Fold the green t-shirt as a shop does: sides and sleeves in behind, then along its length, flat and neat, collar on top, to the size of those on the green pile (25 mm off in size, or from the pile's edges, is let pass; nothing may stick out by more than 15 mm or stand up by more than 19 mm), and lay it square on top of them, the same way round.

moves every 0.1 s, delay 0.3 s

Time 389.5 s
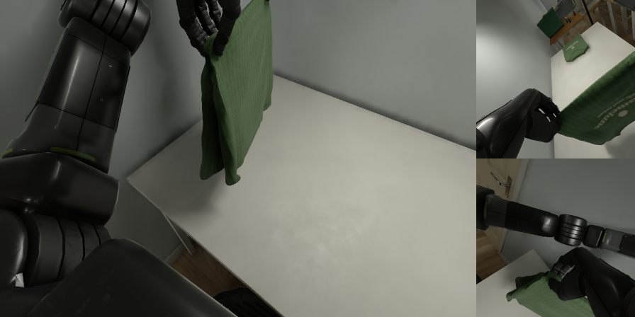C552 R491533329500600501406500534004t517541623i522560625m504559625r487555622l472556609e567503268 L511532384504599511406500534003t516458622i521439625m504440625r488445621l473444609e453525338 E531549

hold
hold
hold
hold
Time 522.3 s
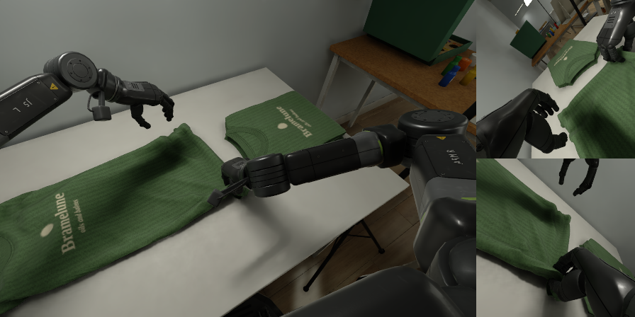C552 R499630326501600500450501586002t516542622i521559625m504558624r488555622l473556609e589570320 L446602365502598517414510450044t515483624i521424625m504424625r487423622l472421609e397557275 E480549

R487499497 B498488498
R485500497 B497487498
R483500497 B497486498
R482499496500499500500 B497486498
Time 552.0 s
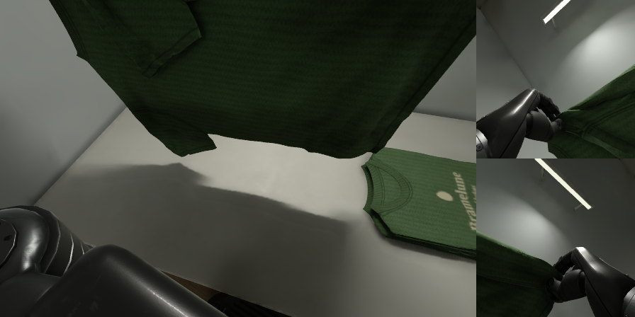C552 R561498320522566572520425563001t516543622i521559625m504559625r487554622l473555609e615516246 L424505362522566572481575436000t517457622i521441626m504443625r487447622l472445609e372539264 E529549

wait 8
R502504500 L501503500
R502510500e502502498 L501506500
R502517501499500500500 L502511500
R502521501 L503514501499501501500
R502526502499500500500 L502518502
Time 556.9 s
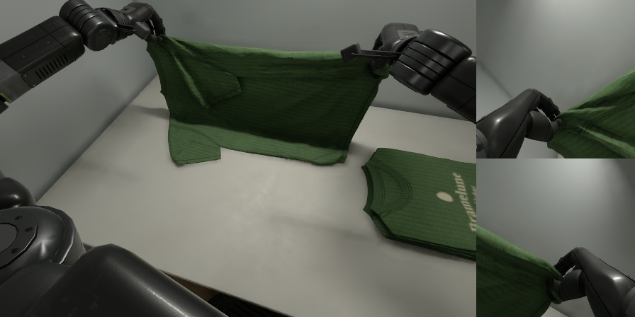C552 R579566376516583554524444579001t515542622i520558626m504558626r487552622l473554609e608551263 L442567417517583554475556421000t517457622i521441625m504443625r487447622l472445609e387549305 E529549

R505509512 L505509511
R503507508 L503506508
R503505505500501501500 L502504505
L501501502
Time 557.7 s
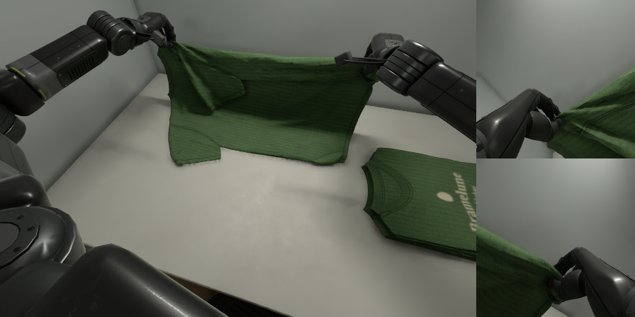C552 R582575386516584552525445580001t515542623i520558626m504558626r487552622l473554609e602554268 L445576427516583553475555420000t517457622i521441625m504443625r487447622l472445609e394554313 E529549

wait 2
R500498498 L500498497
hold
R500498497
L500497498
hold
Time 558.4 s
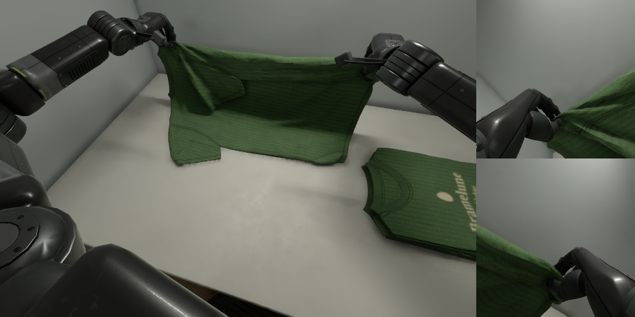C552 R582575385516584552524445580001t515542623i520558626m504558626r487552622l473554609e602554268 L445576427516583553475555420000t517457622i521441625m504443625r487447622l472445609e394554313 E529549

hold
hold
hold
hold
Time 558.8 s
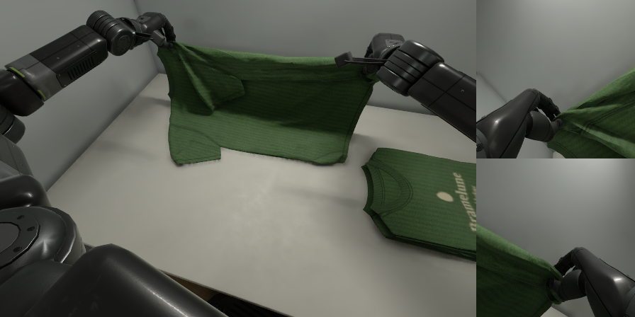C552 R582575385516584552524445580001t515542623i520558626m504558626r487552622l473554609e602554268 L444575427516583553475555420000t517457622i521441625m504443625r487447622l472445609e394553313 E529549

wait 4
R499498496499500500500 L500498495499500501500
R498498493499500501500 L499498492
R497497489498500501500 L498497488498500501500
R496497486498500501500 L497497485497500501500
R494497483497500501500 L496496481497500501500
R494498480496500501500 L495496479496500501500
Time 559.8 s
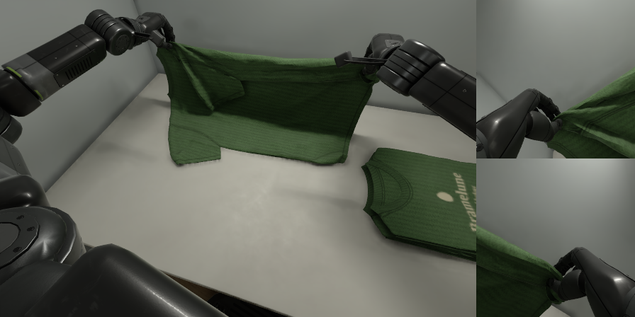C552 R581575384516584552525446581001t515542623i520558626m504558626r487552622l473554609e603553267 L444576425516584552475554420000t517457622i521441625m504443625r487447622l472445609e393553312 E529549

R493498479496500502500e508495493 L494497478496499501500
R493498479496500502500e507494494 L495498478496499501500
R494501479496500501500e507496494 L495501478496500501500
R494503479496500501500e507498493 L494503479495500501500
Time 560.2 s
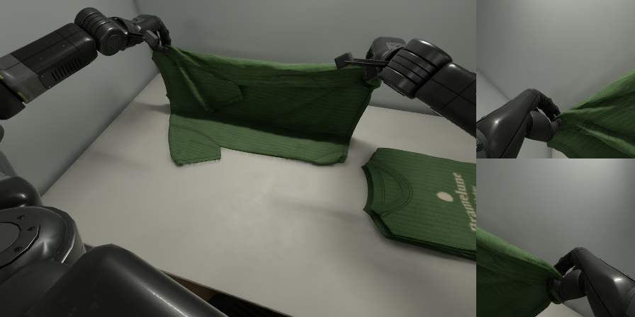C552 R578574376514587547525451583001t515542623i520558626m504558625r487552622l473554609e606552265 L442575417514587547474549417000t517457622i521441625m504443625r487447622l472445609e388551307 E529549

R495507479495500501500 L494506479495500501500
R495509480495500502500 L495508479496500502500r501501500
R495513480495500502500 L495512479496500502500
R495513480496500501500 L494513480496500501500
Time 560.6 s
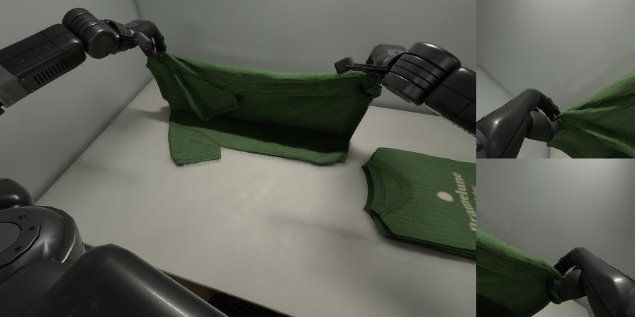C552 R576576368513590542526456586001t515542623i520558626m504558625r487552622l473554609e610552262 L439577409513590542474544414000t517457622i521441625m504443625r487447622l472445609e384548302 E529549

R494513480496500501500 L494513480495500501500
R494514480496500502500 L494513480495500501500
R495514480496500502500 L495513480496500502500
R495513480496500501500 L495513481496501502500
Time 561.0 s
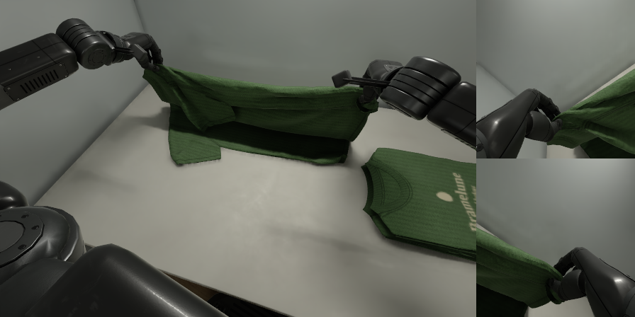C552 R573582360511592536527462588001t515542623i520558626m504558625r487552622l473554609e612554259 L437582401511593536473538411000t517457622i521441625m504443625r488447622l472445609e381546297 E529549

R495513481496500501500e504502496 L495512481496500501500e494498490
R495513481496500501500 L495513481496500501500
R495514481496500501500m501492497 L495513481496500501500
R495514481495500502500 L495514481496500501500
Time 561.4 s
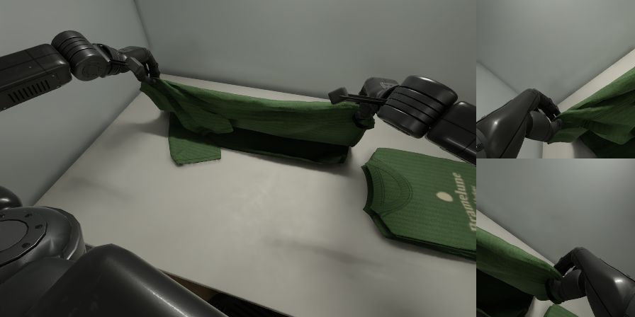C552 R571588353509594531528467590001t515542623i520558626m504558625r487552622l473554609e614556256 L435588394509595531472532409000t517457622i521441625m504443625r488447622l472445609e379544292 E529549

R495515482496500502500 L496514481496500501500
R495515482496500501500l500499500 L495515482496500502500
R496514484496500501500 L496513484496500501500
R497511487497500501500 L497511487497500501500
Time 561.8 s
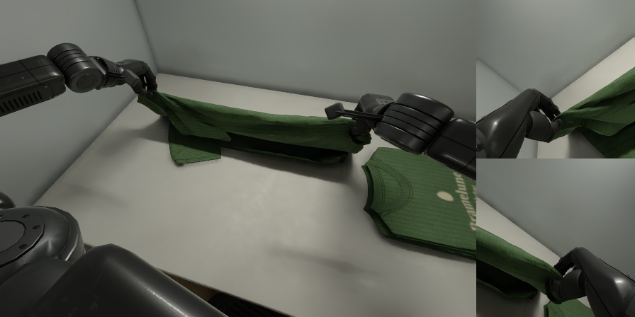C552 R569593346508596526528473592001t515542623i520558626m504558626r487552622l473554609e615557255 L433593387508596526472527408000t517457622i521441625m504443625r488447622l472445609e378542289 E529549

R498509490498500501500 L498508490498500501500
R498506493498500501500 L498506493i499515495
R500503496 L499502496499500500500
L500500498
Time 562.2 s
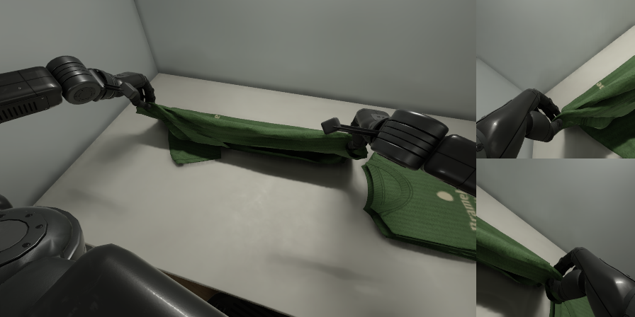C552 R567599340506597522529477593001t515542623i520558626m504557626r487551622l473553609e616561253 L431599381506597521472522407000t517457622i521441625m504443625r488447622l472445609e376540285 E529549

Lt501481491m500507497l500501500
Lr500501500
hold
Li500515494
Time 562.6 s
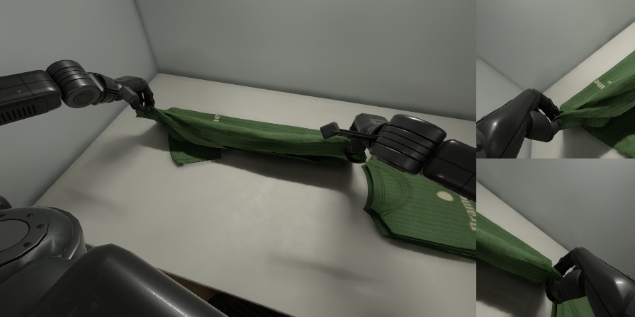C552 R567600339506598521529479593001t515542623i520558626m504557626r487551622l473553609e616561252 L430601380506598520472521407000t517458622i521442626m504443625r488447622l472445609e376540285 E529549

hold
hold
R500499500 L501499500
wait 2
L501498499
hold
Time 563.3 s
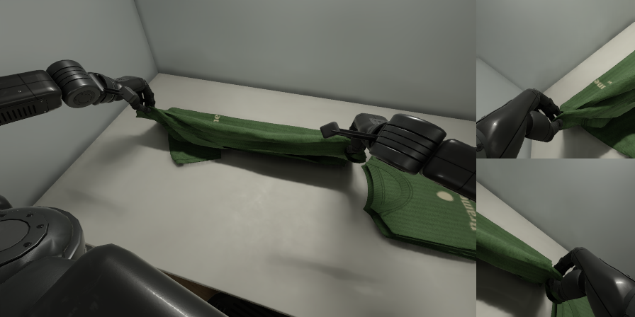C552 R566600339506598521529479593001t515542623i520558626m504557626r487551622l473553609e616561253 L430601380506598520472521406000t517458622i522442626m504443625r488448622l472446609e376540285 E529549

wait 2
R501494497 L500494498
R500488496501500499500e501491500 L500488497501500500500
R500484495 L500485497e497500493
R500484495 L500485496501500500500
R500485495501500500500 L499486496501501500500
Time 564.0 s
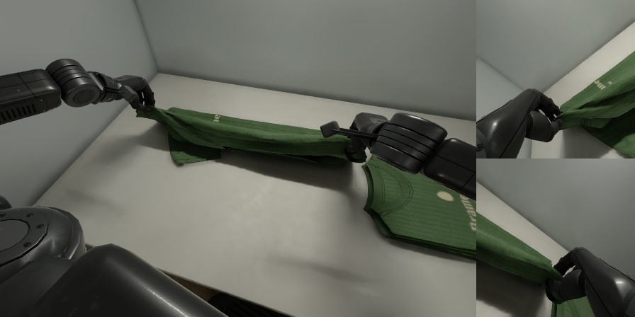C552 R566598339506598521529478593001t515542623i520558626m504557626r487551622l473553609e617560252 L431599380506598521472522407000t517458622i522442626m504443625r488448622l472446609e376540284 E529549

R500485496 L500485497
R500486495501500500500i500484494 L500485498501500500500
R500485495 L500485497
R500484496501500499500 L499486497501500500500
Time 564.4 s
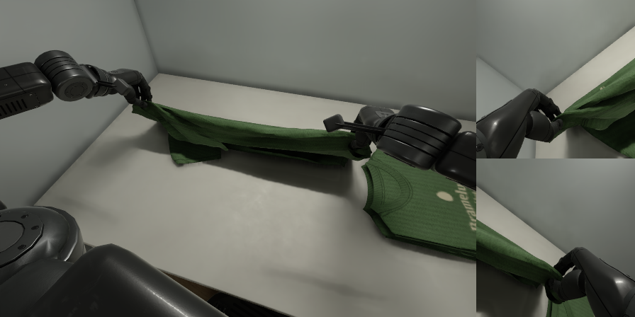C552 R566593337507597522529477593001t515542623i520558626m504557626r487551622l473553609e617557252 L430593379507597522471523407000t517458622i522442626m504443625r488448622l472446609e375540282 E529549

R500485496t502521491 L500486497
R500491497501500500500 L500491498501500500500
hold
R501499499t502522490 L501498499
